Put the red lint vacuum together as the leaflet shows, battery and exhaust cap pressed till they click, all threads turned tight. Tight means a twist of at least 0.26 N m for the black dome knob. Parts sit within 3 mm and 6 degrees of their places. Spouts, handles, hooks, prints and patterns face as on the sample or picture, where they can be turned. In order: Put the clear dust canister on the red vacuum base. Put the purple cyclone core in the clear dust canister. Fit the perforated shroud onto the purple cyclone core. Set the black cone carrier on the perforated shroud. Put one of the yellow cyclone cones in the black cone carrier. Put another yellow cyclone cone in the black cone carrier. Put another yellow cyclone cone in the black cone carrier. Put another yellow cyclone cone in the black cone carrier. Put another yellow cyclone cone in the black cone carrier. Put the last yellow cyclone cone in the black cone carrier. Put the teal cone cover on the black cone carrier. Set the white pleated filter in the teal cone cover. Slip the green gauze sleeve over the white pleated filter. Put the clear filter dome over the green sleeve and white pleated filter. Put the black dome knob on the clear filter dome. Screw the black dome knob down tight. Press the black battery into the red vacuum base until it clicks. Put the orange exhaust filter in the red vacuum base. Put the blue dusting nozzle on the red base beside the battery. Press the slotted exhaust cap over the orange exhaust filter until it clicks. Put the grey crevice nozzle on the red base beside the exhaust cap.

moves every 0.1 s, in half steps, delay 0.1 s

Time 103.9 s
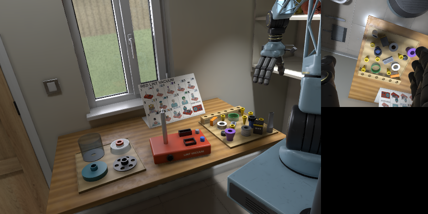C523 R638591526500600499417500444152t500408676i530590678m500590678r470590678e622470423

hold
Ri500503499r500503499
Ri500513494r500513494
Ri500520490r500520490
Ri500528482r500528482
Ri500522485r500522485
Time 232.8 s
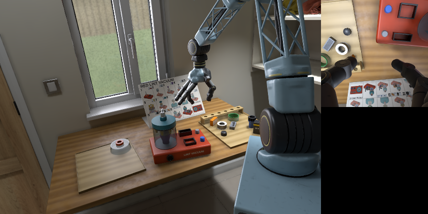C523 R549617527500600500403500475070t500452676i530625657m500546678r470624657e590477447

R566578538500480500500
R566580538500480500500
R566580538502480499500
R565578536502480499500
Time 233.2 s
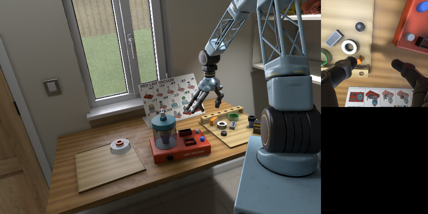C523 R561631534500600499407499463071t500452676i530625657m500546678r470624657e596483457

R562576535502480499500
R560574534502482499500e541548552
R552566530502484499500
R539550521502488499500
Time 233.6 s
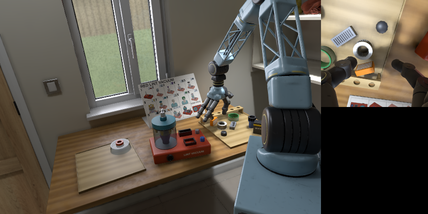C523 R575649542500600499414500448071t500452676i530625657m500546678r470624657e606495471

R522534512
R509518505502498499500
hold
hold
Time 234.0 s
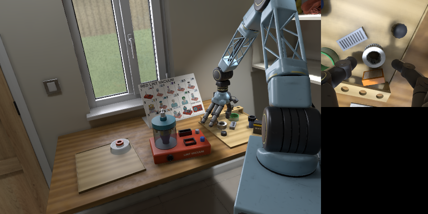C523 R580656545500600500417500445071t500452676i530625657m500546678r470624657e608499474

hold
hold
R502518499
R503534501t500502500m500498500
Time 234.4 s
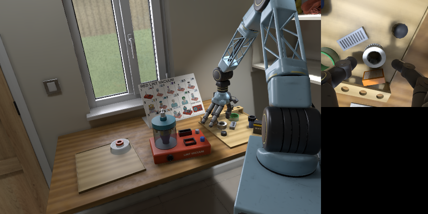C523 R580656545500600500417500445071t500452676i530625657m500546678r470624657e607498474

R501542502t500505500m500495500
R501534502t500509500m500491500
R499520498t500511500m500489500
Rt500501500m500498500
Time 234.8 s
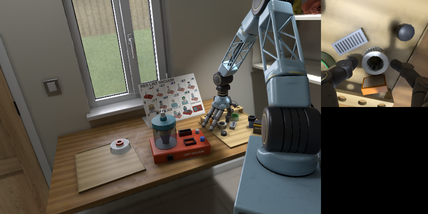C523 R580664545500600500417500445060t500457676i530625657m500540678r470624657e607503479

Rt500505500i500496503m500493499r500496503
Rt500501500i500499500m500498500r500501500
Rt500505499i500497503m500493499r500497502
Rt500506499i500494505m500491498r500493505
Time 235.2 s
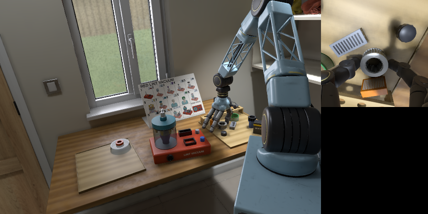C523 R580664545500600500417500445052t500460676i530622658m500536678r470623658e607503479

Ri500492506
Rt500506499i500492506m500491498r500492506
Ri500492506r500492505
Ri500492505r500492505
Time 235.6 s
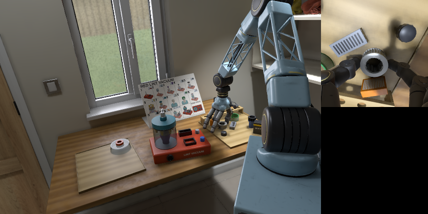C523 R580664545500600500417500445050t500461676i530615665m500535678r470615664e607503479

R500496500t500506499i500492505r500492505
R497482499i500492505r500494504
R492462497i500492505r500494504
R478442488i500492505r500494503
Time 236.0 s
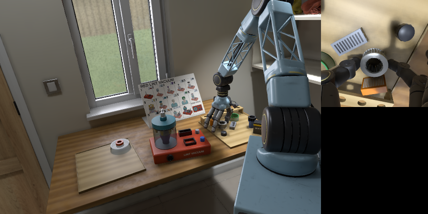C523 R580662545500600500417500445050t500461676i530605671m500535678r470606670e607502478

R460428478498502501500i500493504r500494503
R446420470r500494503
R441416468500504500500
R439414467500504500500i500499500r500496502
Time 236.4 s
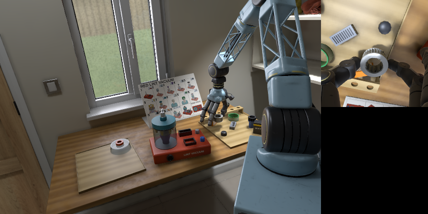C523 R571646540500600500416500446050t500461676i530598676m500535678r470599673e604493469

R439414467r500496502
R438416470498504501500
R439416469i500498501
R439416467498504501500
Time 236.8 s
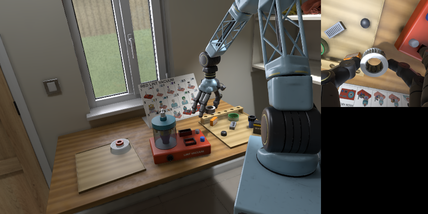C523 R556626533500600501414500448050t500461676i530597676m500535678r470595676e595481454

R439418467
R434424467500504500500
R431428464
R427436461498504501500
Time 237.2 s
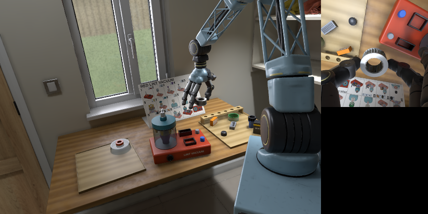C523 R545612527500600501413501450050t500461676i530595677m500535678r470595676e591476445

R425444460498504501500e480486467
R420456460498506501500
R414462456
R411468453498504501500
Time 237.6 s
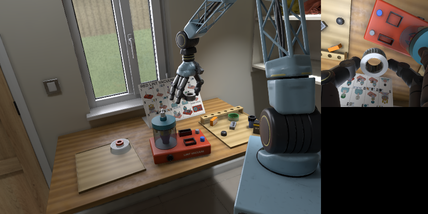C523 R529601518500600500412500453050t500461676i530595677m500535678r470595676e586472437

R408474452500504500500
R406480451500506500500
R406484451498506501500
R417492457498504501500
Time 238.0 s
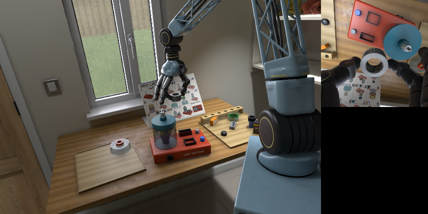C523 R509595508500600501410501457050t500461676i530595677m500535678r470595676e579471433

R433502465498504501500
R460514478
R484522492
R497518499501500502500
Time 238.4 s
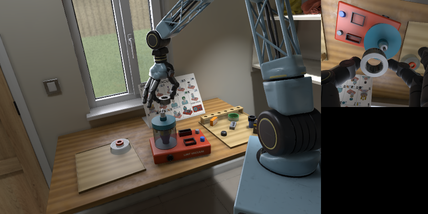C523 R497597501501600500409501459050t500461676i530595677m500535678r470595676e574472435

hold
hold
hold
R491500484
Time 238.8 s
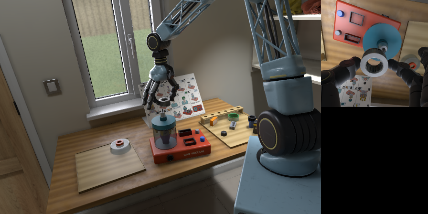C523 R497598501500600500409500459050t500461676i530595677m500535678r470595676e574472436

R482502468
R479506465
R486512476e499500503
R495522489
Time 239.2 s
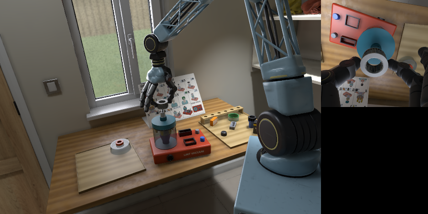C523 R494599496500600500409500459050t500461676i530595677m500535678r470595676e572472434

R498528496
R500532500
R500532500
R502530499
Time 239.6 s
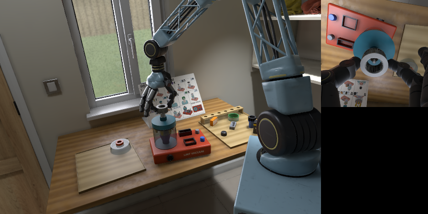C523 R493605495500600500409500459050t500461676i530595677m500535678r470595676e572473437

R499528498
R500526500
R500524500
R500522500
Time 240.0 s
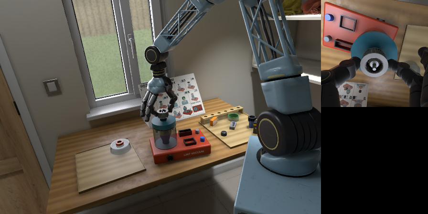C523 R493611495500600500409500459050t500461676i530595677m500535678r470595676e570474440

R500520500
R500512500
R500504500
hold
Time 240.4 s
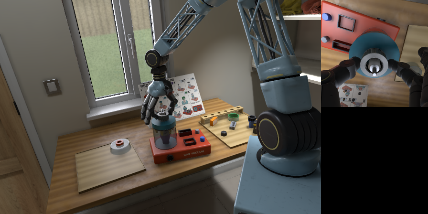C523 R493615495500600500409500459050t500461676i530595677m500535678r470595676e569476442

R500500500
Rt500505499m500494499
R499504498t500502500m500498500
R497506499t500499500m500501500
hold
Rt500499500m500501500
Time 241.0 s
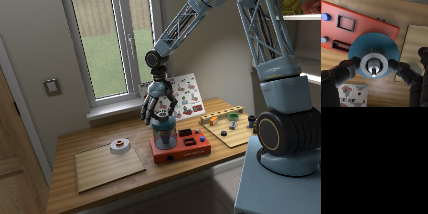C523 R493615495500600500409500459052t500461676i530595677m500536678r470595676e569476443

Rt500498500
Rt500496500i500504498m500504500r500504498
Rt500494500i500512493m500506500r500512494
Ri500517491r500516491
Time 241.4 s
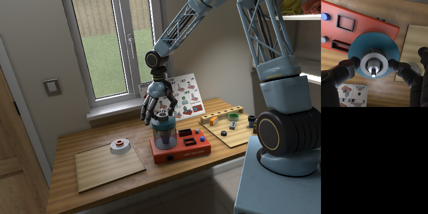C523 R493616495500600500409500459055t500459676i530595676m500538678r470595675e569476443

Rt500497500i500522486r500520488
R500496500i500516489m500502500
R500480500i500510492r500510493
R502460499i500507494r500508494
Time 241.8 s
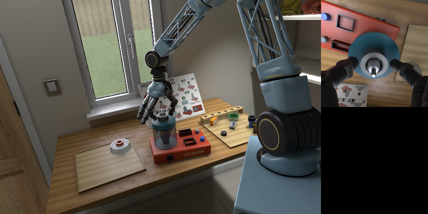C523 R493615495500600500409500459064t500455676i530617664m500543678r470615664e569476443

R506440504i500505496r500507495
R515428509498500501500r500505496
R530434520499500503500
R546448528497502503500t500502500m500498500
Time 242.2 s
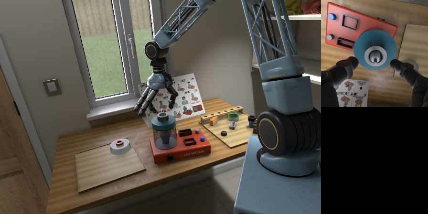C523 R494604496499600500409500459065t500455676i530624657m500543678r470625657e572472436

R565470542498502505500t500505500m500495500
R579488554496502506500t500509500m500491500
R589502558496502506500t500511500m500489500
R594506560497502508500t500512500m500488500e542504513
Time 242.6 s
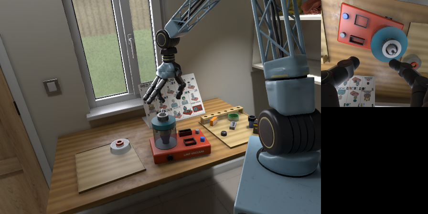C523 R509597505495600498409495460054t500460676i530624657m500538678r470621660e581470432

R596508559497502508500t500512500m500488500e546506516
R596510559497504508500t500512500m500488500
R592514559496504506500t500508500m500493500
R589518558498502505500t500503499i500499501m500495498r500502498
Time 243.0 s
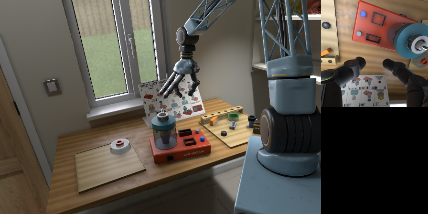C523 R529599518489599495408488462027t500473676i530624657m500524678r470621660e590472436

R591522557499502507500t500501500i500500499m500499500r500503497
R591528557499502507500t500503500m500497500
R587532557497502508500t500501500m500499500
R583538554496502506500t500505499i500499500m500494498r500501499
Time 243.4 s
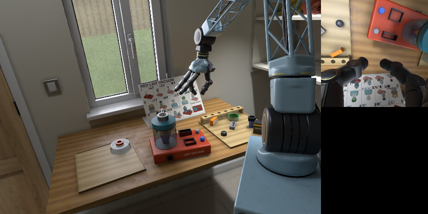C523 R545603528484599494409483463022t500475676i530622660m500521678r470620661e596474441

R585542553498504505500t500502500i500505496m500499500r500504496
R582548550499502507500t500501500i500505495e555536549
R580552551499502507500t500503499i500504496m500496499r500503498e558542552
R580558551498502505500t500499501i500505496m500502501r500505495e556546552
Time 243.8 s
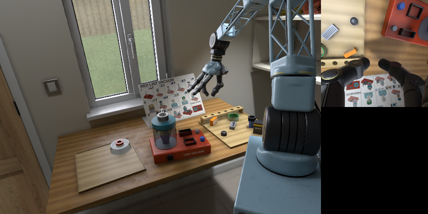C523 R565613540478597491409476465017t500478675i530620661m500519677r470620661e610484455

R576562548498502505500t500502499i500504496m500497499r500504497
R576564546500502506500t500500501i500506495m500502502r500504497
R576568546500502506500t500501500m500499500r500501499
R574568547498502505500t500504499i500501499m500495498r500496503
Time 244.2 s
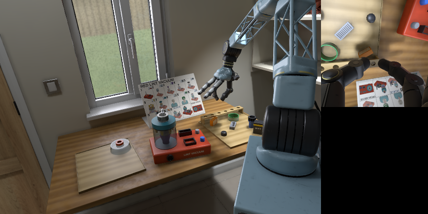C523 R579624549474596490410472466015t500479675i530620661m500517677r470624657e619492463

R574568547498502505500t500500501i500503497m500499500r500500499
R576568548500504504500m500502501r500505496
R576568546500504506500t500499501r500509492
R572568548499502507500i500501499r500505496
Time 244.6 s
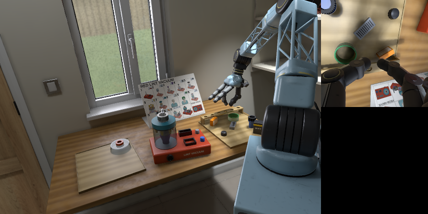C523 R595639559470595489411468468013t500480676i530624658m500516677r470619662e629506473

R569564545498502505500r500504497
R562556539500502504500r500501499
R543544525
R527532517
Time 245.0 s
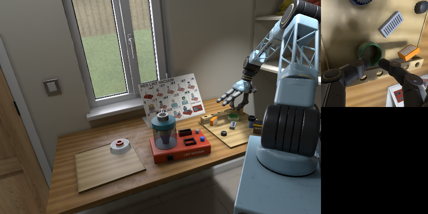C523 R610653569465593487412463470015t500479676i530625657m500518678r470624657e640524482

R510516509
R503504501
R499500498500500500500
hold
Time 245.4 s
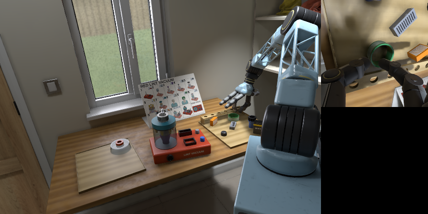C523 R612656570465593488412463470015t500479676i530625657m500518678r470623658e640526483

R500500500
R500502500
R501514497
R499530498t500503500m500498500
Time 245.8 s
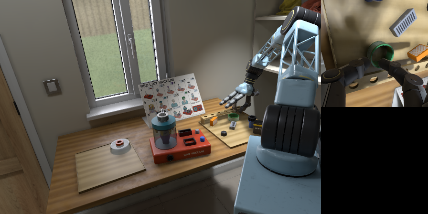C523 R613656570465593488412463470015t500479676i530625657m500518678r470623658e640526483

R499536498t500506500m500495500
R500532500
R502518499t500506500m500495500
Rt500506500m500495500
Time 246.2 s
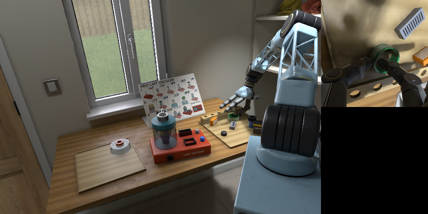C523 R613663570465593488412462470008t500483676i530625657m500515678r470623658e641530485

Rt500506500m500495500
Rt500506500m500495500
Rt500506499m500494499
Rt500507499m500493499
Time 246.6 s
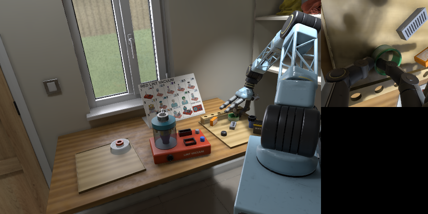C523 R613664570465593488412463470000t500489677i530625657m500512680r470623658e641530486

Rt500505498m500493497r500501499
Rt500508496i500496504m500488495r500499501
Rt500511495i500493506m500483493r500494505
Ri500493506m500483493r500491507
Ri500492506r500491507
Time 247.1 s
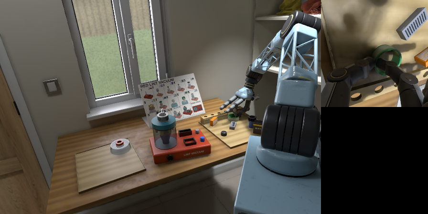C523 R613664570465593488412463470000t500489677i530620661m500511679r470620661e641530485

Ri500492506r500492506
Ri500492506r500492505
Ri500492505r500492505
Ri500492505r500492505
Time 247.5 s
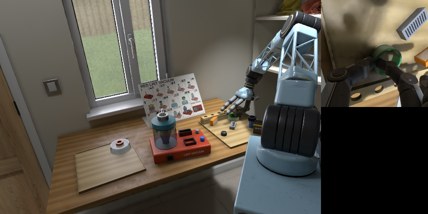C523 R613664570465593488412463470000t500489677i530611668m500511679r470609669e641530485

R500496500i500492505r500492505
R500480500i500492505r500493504
R497458499r500496502
R494434496
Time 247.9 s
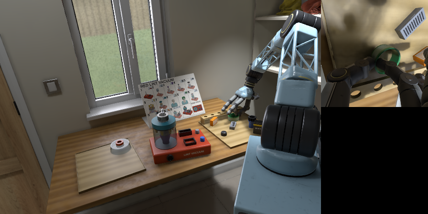C523 R613661570465593488412463470000t500489677i530602673m500511679r470601674e641530485

R488418492r500498501
R476412484501502497500r500498501
R461412475
R443420463500502496500
